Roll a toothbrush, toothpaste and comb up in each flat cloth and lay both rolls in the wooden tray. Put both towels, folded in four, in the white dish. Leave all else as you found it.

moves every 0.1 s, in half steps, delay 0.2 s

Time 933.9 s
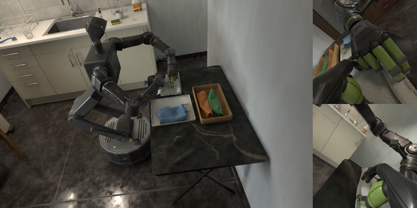C541 R468750596500590543500457590039t515520625i524574626m506575625r490540566l478539559e434713489 L492752594501600497500503600096t515512622i524394624m506393625r490460566l479461560e452698681

Rt499495500
Lt501498500
Lt501497501
Rt499495501 Lt501496501
Lt501497501
Rt499494501 Lm500502501
Rt499494500 Lt500498500
hold
Lt500498501
Lt500498501
Rt499494500
hold
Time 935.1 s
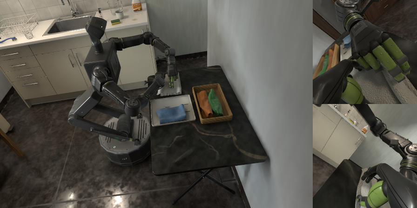C541 R468750596500590543500457590040t515520624i524574626m506575625r490540566l478539559e434713489 L492752594501600497500503600096t516509623i524394624m506394626r490460566l479461560e452698681

Lt500499500
hold
Rt499494501 Lm499501500
hold
hold
hold
hold
hold
hold
Lm500501500
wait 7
Lm501501500
hold
hold
hold
hold
Lm500501501
hold
hold
hold
R500506500
hold
R497506500t499495501 L500502500m499501500
hold
L503500500
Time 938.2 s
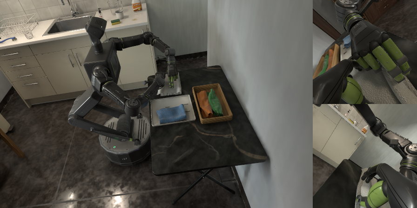C541 R468750596500590543500457590040t515519624i524574626m506575625r490540566l478539559e434713489 L492751594501600497499503600096t516509623i524394624m507394626r490460566l479461560e452698681

L506500500
R499508501500500500500 L507502501
L510502501
Rt499494500 L511500502
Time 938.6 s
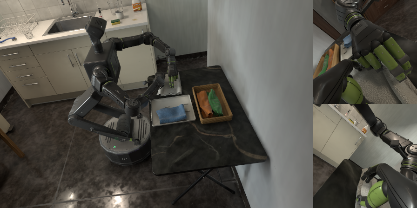C541 R468750596500590543500457590040t515520625i524574626m506575625r490540566l478539559e434713489 L492752593500600497500503600096t516509623i524394624m506394625r490460566l479461560e453698680

L514500502
L517502502t499499500
R497506500 L516502501
Rt499493501 L510500501500500500500t498499500m500500499
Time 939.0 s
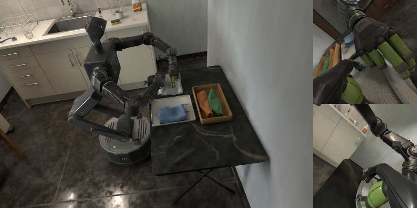C541 R468751596500591542500458591040t515520624i524574626m506575625r490540566l478539559e434712489 L495752593500600497500503600096t516509623i524394624m506394625r490460566l479461560e453699678

hold
hold
Lt498499500
Lm499499501
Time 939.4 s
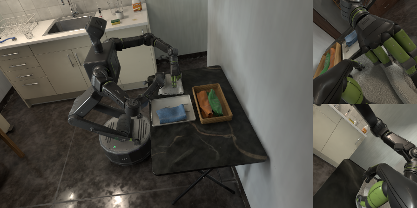C541 R468750596500591543500457591040t515520625i524574626m506575625r490540566l478539559e434713489 L497752593500600497500503600096t516508623i524394624m507394625r490460566l479461560e453699677

hold
Rt499493500 Lt498499501
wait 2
Lt498500499
Lt498500499m498499500
Rt500492501
Lt498499500
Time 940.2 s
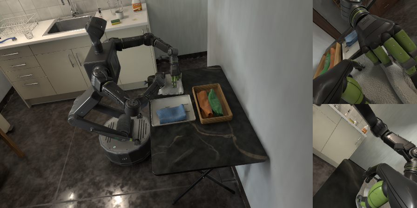C541 R468751596500591543500457591040t515520624i524574626m506575625r490540566l478539559e434713489 L497751593500600497500503600096t516508623i524394624m507394625r490460566l479461560e453699677

Lt499499501
hold
hold
Lt499500499
Lt499500499m500499500
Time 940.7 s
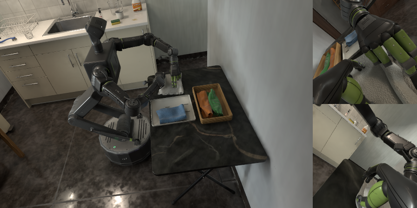C541 R468750596500590543500457590040t515519624i524574626m506575625r490540566l478539559e434713489 L497751593500600497500503600096t515508624i524394624m506394625r490460566l479461560e453699677

hold
hold
hold
Lm500500499
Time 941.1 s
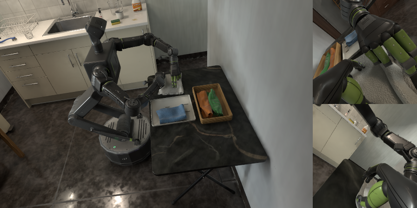C541 R468750596500590543500457590040t515519625i524574626m506575625r490540566l478539559e434713489 L497752593500600497500503600096t515508623i524394624m506393625r490460566l479461560e453699677

hold
Rt500492501
hold
Lm500500501
hold
hold
hold
hold
Rt501492500
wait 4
Lt500500501
hold
Li500500499
Li500499500
Lt499500499
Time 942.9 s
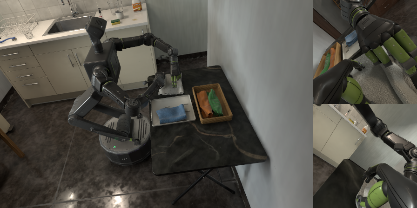C541 R468751596500590543500457590040t515519624i524574626m506575625r490540566l478539559e434713489 L497751593500600497500503600096t516508624i524395624m506394625r490460566l479461560e453699677

Rt500493501
Li500501500
R497506500
hold
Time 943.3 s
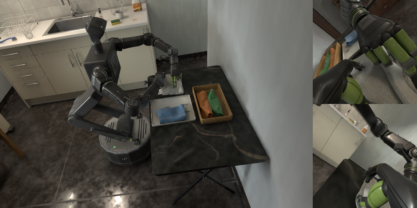C541 R468751596500590543500457590040t515519624i524574626m506575625r490540566l478539559e434713489 L497751593500600497500503600096t516508623i524394624m506394625r490460566l479461560e453699677

Rt501493501
hold
hold
hold
hold
hold
Lm499500500
hold
hold
hold
Rt500493500
hold
hold
hold
Rt500493501
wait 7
Rt500494501 Lt500500501
hold
hold
hold
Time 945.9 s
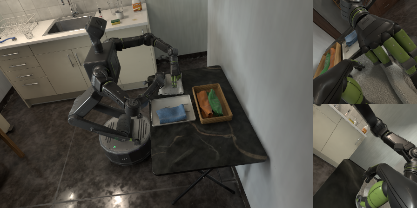C541 R468750596500590543500457590040t515519624i524574626m506575625r490540566l478539559e434713489 L497751593500600497500503600096t516508623i524394624m506394625r490460566l479461560e453699677

Lt500500499m500500499
hold
hold
Lt500499500
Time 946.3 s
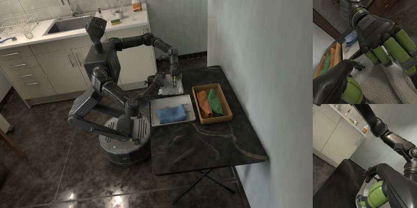C541 R468750596500591543500457591040t515520624i524574626m506575625r490540566l478539559e434713489 L497751593500600497500503600096t516508623i524394624m506394625r490460566l479461560e453699677

Lt500499501m500500501
hold
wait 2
Rt500493501 Lt499500499
hold
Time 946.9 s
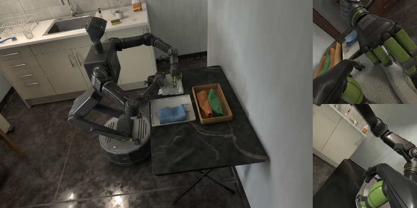C541 R468750596500591543500457591040t515520624i524574626m506575625r490540566l478539559e434712489 L497751593500600497500503600096t516508624i524394624m507394625r490460566l479461560e453699677

Rt500493500
Lm499500500
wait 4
Rt501493501
hold
hold
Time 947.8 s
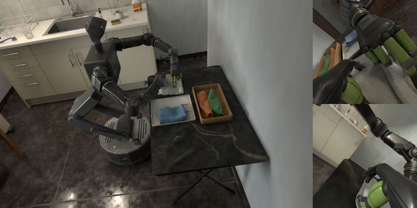C541 R468751596500590543500457590040t515519624i524574626m506575625r490540566l478539559e434713489 L497752593500600497500503600096t516508623i524394624m506394626r490460566l479461560e453699677

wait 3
Lm499501501
hold
R497502500t500494501
R497492500
R497480500 L499496501
R497472500 L500482503
R497468497t500505500i500495500m500495500 L500468506
R497468486t500507500 L499456507t500502501
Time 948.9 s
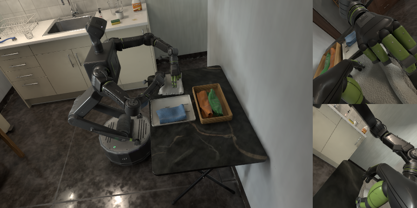C541 R468747596500591543500457591045t515514625i524574626m506575625r490540566l478539559e434711488 L497750594500600497500503600096t515508623i524394624m506394626r490460566l479461560e453698678

R498472476t500507499m500495500e488484483 L498454511497498500500t500487502i500513501m501508499
R498476465m500499500e482482478 L493466519494494500500t500482502i500517502m501511499
R497484459500502500500t500507498i500497499m500498499 L488476527490492502500t500485501i500516501m501510499
R499492463499508504500t500501500i500499500m500499500 L481482537487490502500t500490499i500513500m500512500
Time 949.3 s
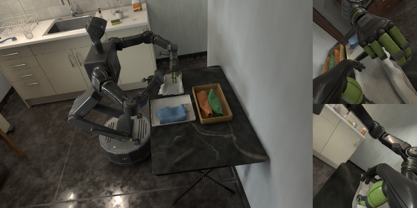C541 R468741591500590543500457590033t515521624i524569626m506569625r490540566l478539559e431707485 L497742596500600495498505600080t515498625i524405625m506401625r490460566l479461560e452695681

R499498466497514506500t500505499i500497499m500497499r500500499 L477484545487488502500t500490499i500512500m500512500e471500557
R499500466496516507500t501509499i499495499m500495499r500500497l501501498 L473488546489488500500t500489500i500512500m500512500e466500559
R499500466497518509500t500501500i500501500m500501500r500500501l501500500 L470490546489488500500t500489500i500512500m500512500e461500562
R499502469497516509500r500500501 L469494542489490503500t500491500i500510500m500512500
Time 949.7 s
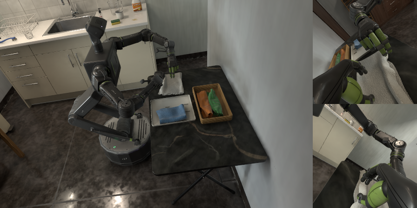C541 R469741583501591541510459591024t515527623i523566625m506566624r490540565l479539559e425705479 L492738605501599486489514598052t515485624i524421625m506415625r490460566l479461560e446695694

R501500470497516506500t499495501 L471492536489490503500t500497500i500505500m500512500
R501500473497516506500 L473496529489488503500t500498500i500503500m500505500
R501500479496516507500 L471500525489488503500t500498500m500505500
R500500486497516509500 L469500521487490505500i500503500m500501500
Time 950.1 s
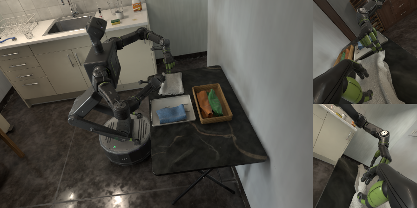C541 R469741576501592540523461589029t515525624i524568625m506569625r490540566l479539559e419703475 L486738612500598478480522596034t515478624i524430625m506429625r490460566l479461560e437696705

R498500490499516507500e490482493 L469500521487490505500t499500500i500501500
Re496484496 L468502519489490503500t500497500i500502500m500502500
L466502515489490503500t500499500i500499500m500501500
L464506512489490503500
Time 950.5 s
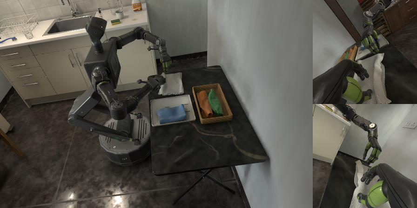C541 R469741573500592538534464587029t515525624i524568625m506569625r490540566l479539559e417700473 L480738617500595469472529591030t515476624i524432625m506430625r490460566l479461560e429698713

R500496500 L469502509490490502500i500499500
L482500505
L493498502
L497500500499500501500
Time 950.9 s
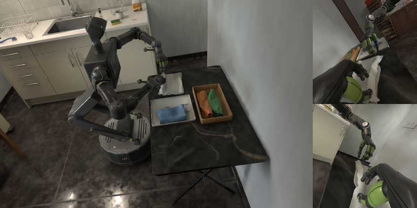C541 R469742574500592538534464587029t515525624i524568625m506569625r490540566l479539559e417700473 L474739618501593463466535587029t515475624i524431625m506431625r490460566l479461560e422699717

hold
L500498500500500500500
hold
hold
hold
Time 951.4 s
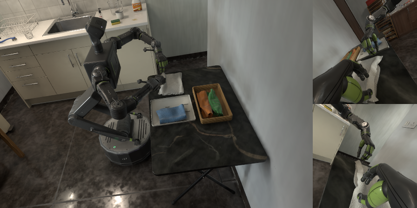C541 R469742573500592538534464587029t515525624i524568625m506569625r490540566l479539559e417700473 L474739618500593463466535587029t515475624i524431625m506431625r490460566l479461560e422699718

L499498499
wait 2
R497514500 L503514500
R499526501 L506528500
R499528501 L504530498
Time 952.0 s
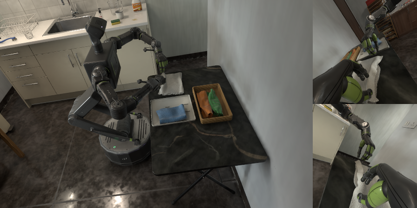C541 R469743573500592538534464587029t515525624i524568625m506569625r490540566l479539559e417701473 L474740618500593463466535587029t515475624i524431625m506431625r490460566l479461560e422700717

R499524501 L503524500
R497518500 L501520501
R497514500 L499516501
R500510500 L497514500
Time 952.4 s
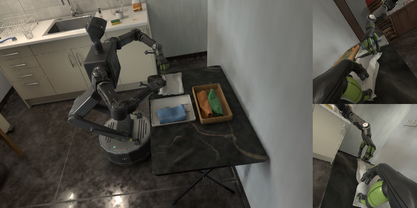C541 R469749574500592538534464587029t515525624i524568625m506569625r490540566l479539559e418703474 L476746618500593463466535587029t515475624i524431625m506431625r490460566l479461560e423703716

R499510501 L497512500
R499508501 L497512500
R499506499 L497510500
R499504499 L497506500
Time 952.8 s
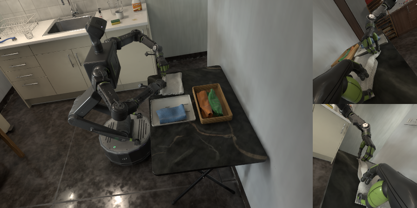C541 R469751574500592538534464587029t515525624i524568625m506569625r490540566l479539559e418704474 L475750618500593463466535587029t515475624i524431625m506431625r490460566l479461560e423704716

L497504500
L497504500
Lt500502501
hold
Rt500499501 Lt500503501
hold
L493502502490502499500t501504500
R499502501 L490502505482504499500
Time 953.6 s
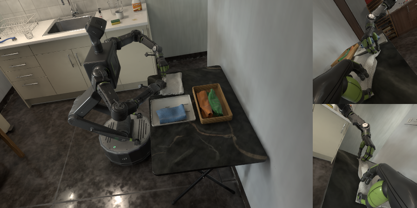C541 R469752574500592538534464587028t515526624i524568625m506569625r490540566l479539559e418705474 L475750618500593463466535587027t515474624i524431625m506431625r490460566l479461560e423705716

Rt499498500 L490502507477504498500
R496502502t499497500 L489502506477504498500t501505501
L489502503486502500500
R494502500 L487502502
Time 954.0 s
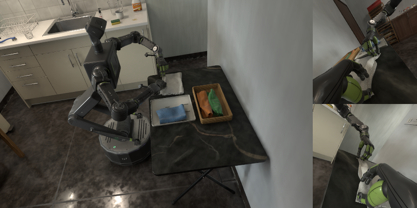C541 R469752574500592538534464587028t515526624i524568625m506569625r490540566l479539559e418705474 L474750619501587451468547583027t515473624i524431625m506431625r490460566l479461560e417711718

Rt500497501 L486502500t500506501
R494502500t500496501 L484502502
R493502499t501496501 L484502502t500506501
R492502500499500501500 L484502502t501507501
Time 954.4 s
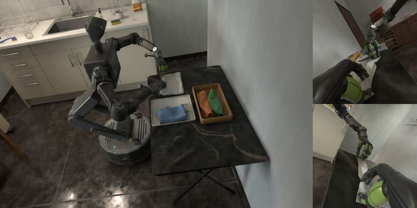C541 R468752574500592538534464587027t514526624i524568625m506569625r490540566l479539559e417704474 L472749619500585447469550581028t515474624i524431625m506431625r490460566l479461560e415711719

R492502500t501495500 L483502501
R492502500 L483502501
R490502499t501495501 L483504501e492494506
R490502499t501495501 L480504501t500507502e492492506
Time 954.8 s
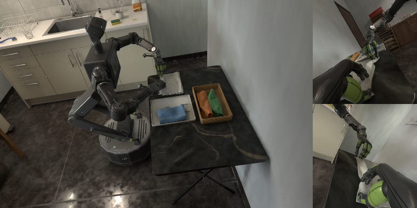C541 R467752574500593538534465587028t515526624i524568625m506569625r490540566l479539559e417704473 L469749619500585448469550581028t515474624i524431625m506431625r490460566l479461560e414711720

R490502499 L480502501
R490502499500500500500 L480502501
L486504500t500508501
hold
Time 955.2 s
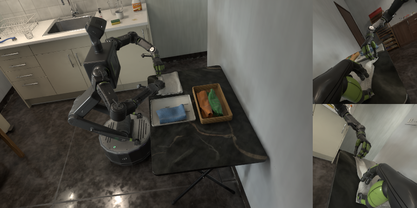C541 R466751573500593538534464587029t515525624i524568625m506569625r490540566l479539559e416704473 L465749619500585448469550581028t515474625i524431625m506431625r490460566l479461560e412709721

hold
R497490500 L497490500t501509501
R497478500 L497476500
R499470499 L497470500
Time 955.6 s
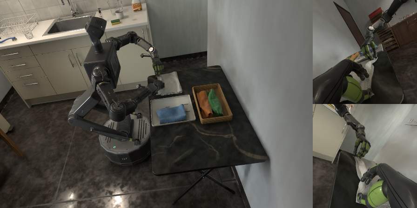C541 R465751573500593538534465587029t515525624i524568625m506569625r490540566l479539559e416703473 L464749619500585448469550581028t515474625i524431625m506431625r490460566l479461560e412709721

R499470499t500502500 L499472499500498500500t500504499i500495500m500495500
R500472497496508502500t500503499 L501478496507490504500t499502499i500493500m500493500
R501474496489514503500t499504499 L504480490516480509500t499500499
R502476489485516505500 L507480484519476509500
